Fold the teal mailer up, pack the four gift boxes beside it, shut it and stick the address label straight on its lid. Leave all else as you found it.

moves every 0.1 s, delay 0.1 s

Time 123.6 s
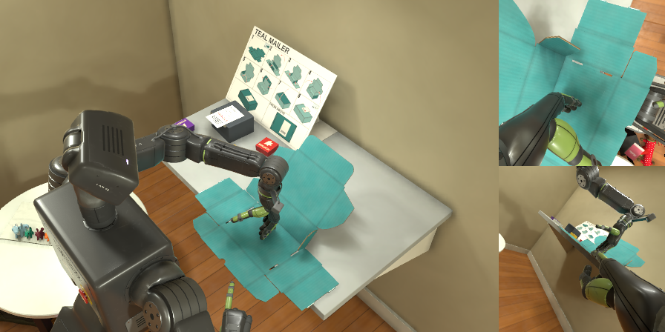C545 R485831427507581558510441580000t532583587i526643597m505540564r491537558l479538555e488767317 L496796482428569491431428491096t515512623i521395625m504395625r488393621l472396602e443741513

Li500497499m500497500
Li500495498
Li500494498m501494499
Li500493497
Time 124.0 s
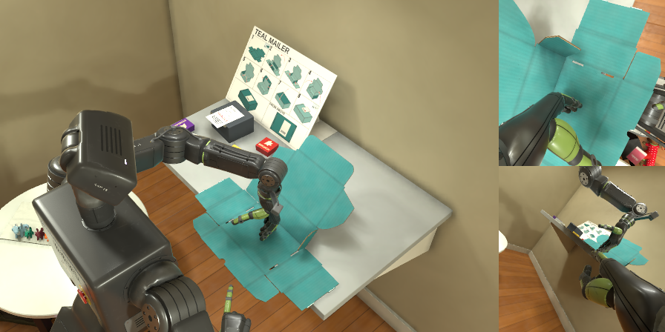C545 R485833427507581559509441580000t532583587i526643597m505540564r491537558l479538555e489768318 L497797482430571491430429491096t515512623i521399626m504398626r488394622l472396602e443741513

Li500492497m501493499
R500499501 Lm501492499r499498500
R501499501 Li500490496
Lm501491499
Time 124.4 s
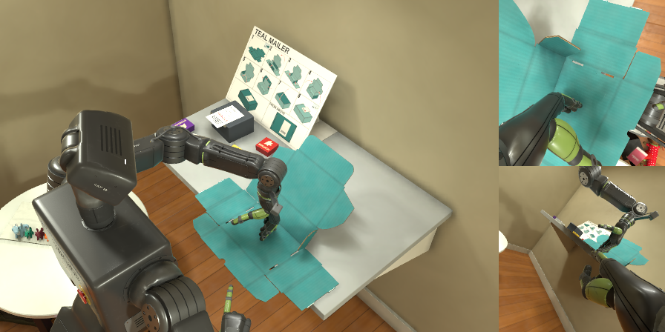C545 R484833428507581559509441580000t532583587i526643597m505540564r491537558l479538555e489768318 L497797482430571491430430490096t515512623i521399626m504397626r488394622l472396602e443741513

Li501489496m501490499
hold
Li501488495m501489498
hold
R501499505 Li501488495m501489498
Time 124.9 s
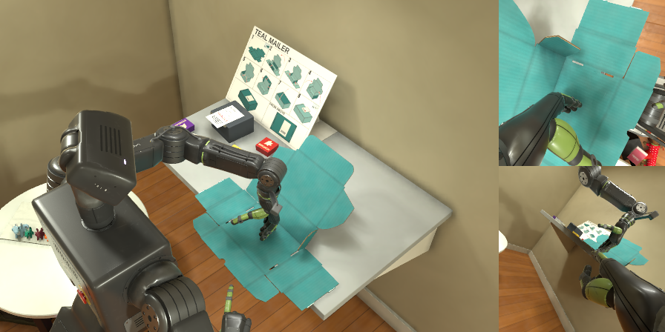C545 R485833428507581559509441580000t532583587i526643597m505540564r491537558l479538555e489768318 L496797482430571491430430490096t515512623i521397625m504396626r487393622l472396602e443741513

R503498516 Lm501489498
R505498527 Lm501488498
R506497531 Li501488495
R506493528499500500500
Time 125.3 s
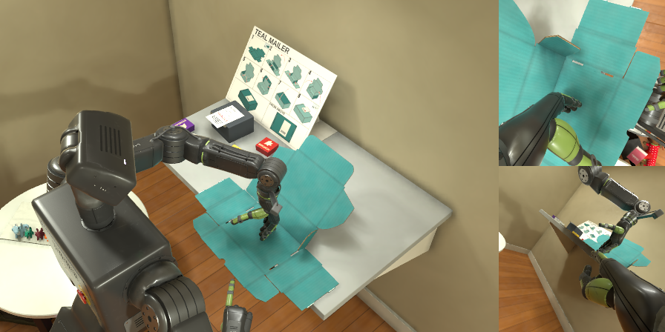C545 R486833434507581559509441580000t532583587i526643597m505540564r491537558l479538555e486772321 L496797482430571491430430490096t515512623i521396625m504396626r487392622l472396602e443741513

R504485515497500500500 Li500487494m501487497
R503477501494500500500i500501499e432514502 L498506500r500500499
R504474495493499501500e443509505
R510470499491498501500i501504496e463511514 Li500487494m500487497r500501500
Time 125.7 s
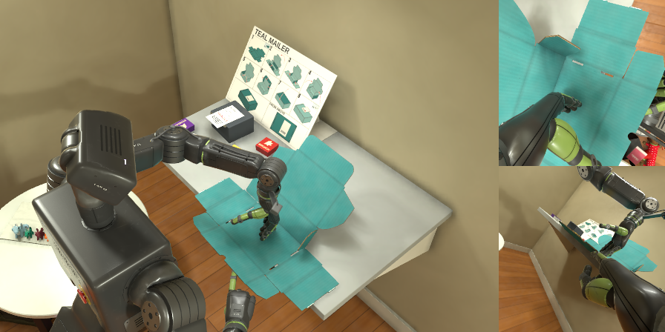C545 R487827441506583555508445583000t532583587i526641600m505540564r491537558l479538555e465781324 L496797482430571491430429491096t515512623i521395625m504395625r487392621l472396602e443741513

R516464504489497501500i500506493e485515523
R521465508486497501500i499509489e512518529 Lm500487497
R524469512485496501500i497509490e535519534 Lm500488498
R526476514485494501500i495509489e549516537
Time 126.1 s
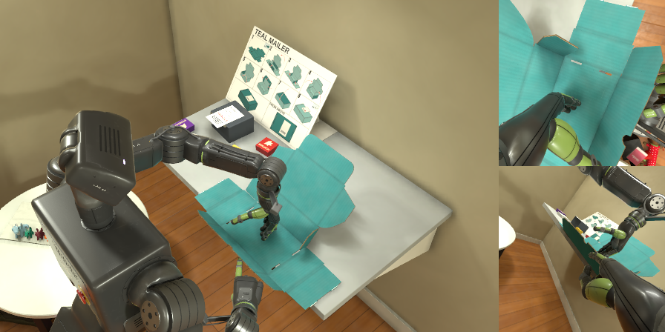C545 R494812441502593537504463593000t532583587i529640600m505540564r491537558l479538555e463789337 L496796482430571491429430490096t515512623i521392623m504393624r487393621l472396602e443741513

R526481515486493501500i492509489e555510538
R525486515485493501500i491505492e554504539 Li501491496
R524491514485493500500i491503495
R519495511489495500500i493499501 Li501492496
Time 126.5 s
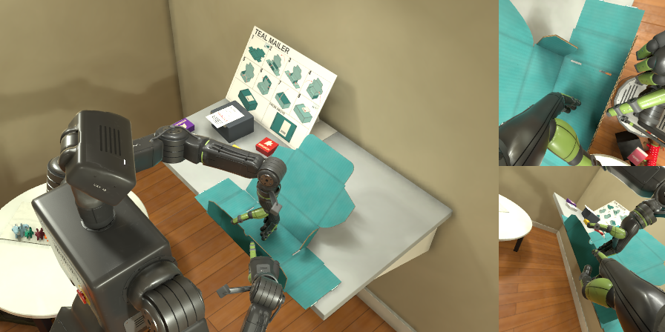C545 R503806445500598518495482598000t532583587i526647592m505540564r491537558l479538555e480791350 L496796482430571491429430490096t515512623i521392623m504393625r487393621l472396602e443741513

R511498506493498500500i496494507 Lm500489498
R498501499502502500500i501492510 Lm500489498
R486504493509506501500i505491510 L496507500i501495498
R485505491509506501500i508491510 L492509499501500496500i501496499
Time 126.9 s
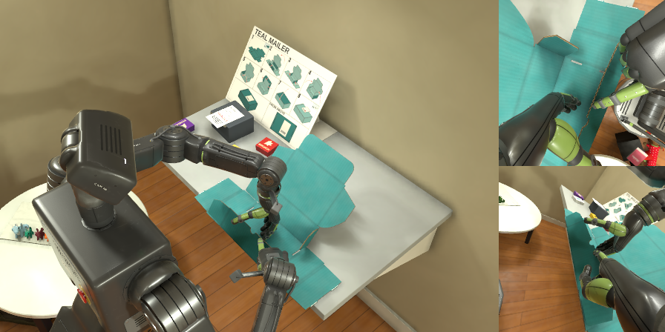C545 R507804447500600510491490599000t532583587i523646593m505540564r491537558l479538555e488791355 L497797482431571491429430491096t515512623i521393623m504394625r487393621l472396602e443741513

R489506493506504501500i508491510 L487511497502500489500
R491507496504503500500i507491509 L485512497502501485500i501497499m500488498
R490508496503502500500i502491509 L484513497501503485500i501497498
R490509496503502500500i497491510 L485514498500505486500i500501500
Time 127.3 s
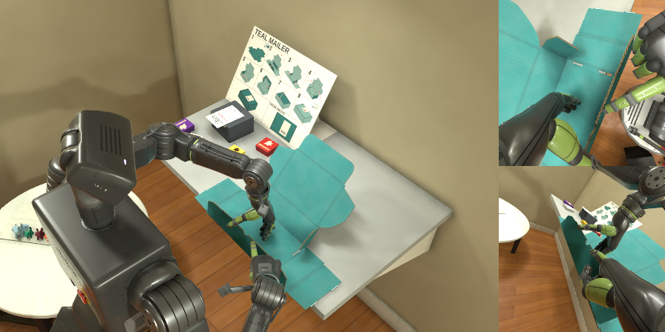C545 R502805445500597524499476597000t532583587i532644595m505540564r491537558l479538555e477791346 L494798481445583494418444489096t515512623i522390622m503394625r487393621l472396602e434743519

R491510496502502500500i491492509 L486514499500507487500i499503502m502489499
R491510496502502500500i490492509 L488513500500511490500i499505503
R492509496502502500500i490492509 L490512502499515495500i499504502m503491499
R496508497i490492508 L494510501498511500500m504493499
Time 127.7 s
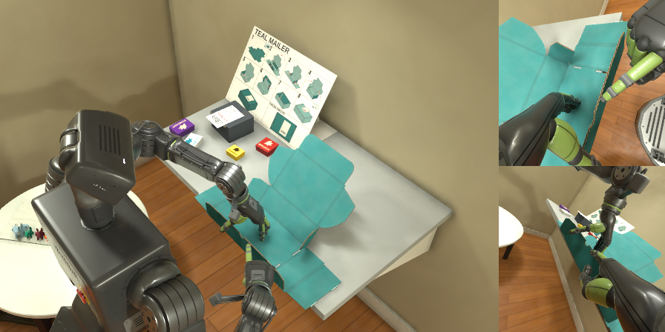C545 R498807444500595532502468595000t532583587i528645596m505540564r491537558l479538555e469790340 L491801482467594501406467497096t515512623i521392623m502390625r487393621l472396602e421746525

Ri491492507 L497509499498505503500m505495499
Ri495494506 Lm505497500
Ri500493507 Lm506498501
Ri505491510 Lm506498501
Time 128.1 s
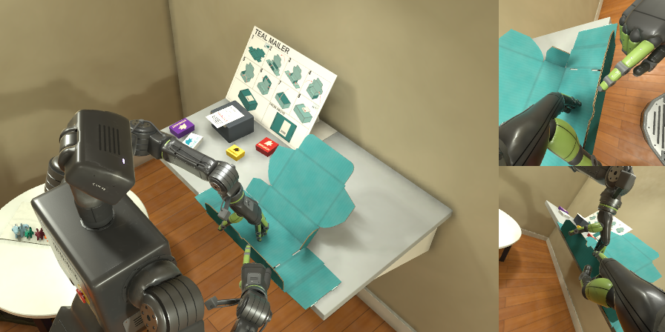C545 R496807443501594534502466594000t532583587i522645595m505540564r491537558l479538555e466789339 L490802483471596503405471506096t515513622i521394624m502389624r487393621l472396602e418747526

Ri508490510 Lt500498501m506499501
R501505499498500500500i508490510 Lm506499501
Ri508490510 Lt499497501m506500501
Ri507491509 Lt498495501m507501501
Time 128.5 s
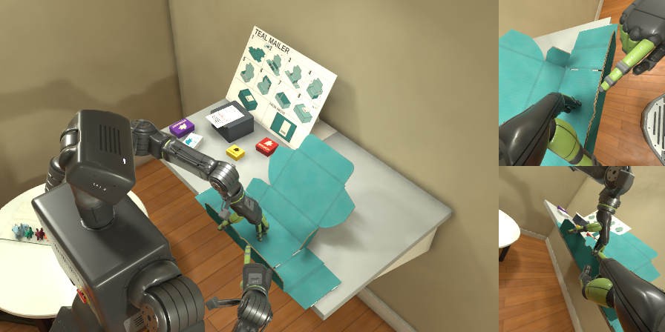C545 R497807443501594534503466594000t532583587i527644595m505540564r491537558l479538555e466789339 L490802483471596503404471506096t516516622i521394624m502390624r487393621l472396602e418747526

Lt498494502m507502502
R505502492498498500500i498501499 Lt498495501m506503502
R516500474497496500500i495506494e517486477 Lt499495501m506503502
R528501462496493499500i494507494e530477468
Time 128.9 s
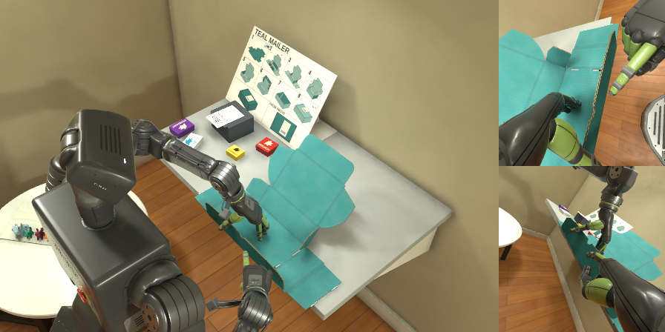C545 R498809442501595532502468595000t532583587i533636604m505540564r491537558l479538555e467788337 L490802483471596503404471506096t515513623i521394624m504390625r487393621l472396602e418747526

R536502463494488499500i496504496e544473472 Lt499496501m506504502
R541501468492485499500i498502498e551474484
R544501473491484499500e549477495 Lt500497501m505504501
R542500485492485499500 Lt500497500m504504501
